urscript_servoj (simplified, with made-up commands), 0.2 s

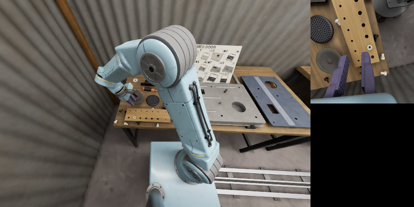R joints -45 28 10 103 -41 86 -44, 347 313 187, -6 -40 -91, -99 14 1, 23. Torso joints 488. Base. Head 0 55. Camera 12 185 664, 57 0 -82, 0 -100 0
servoj([-0.7873, 0.4814, 0.1772, 1.7955, -0.7141, 1.5067, -0.7719])
rq_move(173)
set_torso([0.488])
set_base([0.000, 0.000, 0.0000])
set_head([0.0003, 0.9607])

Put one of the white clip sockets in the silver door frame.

servoj([-0.8749, 0.5798, 0.2046, 1.8446, -0.8113, 1.3969, -0.7586])
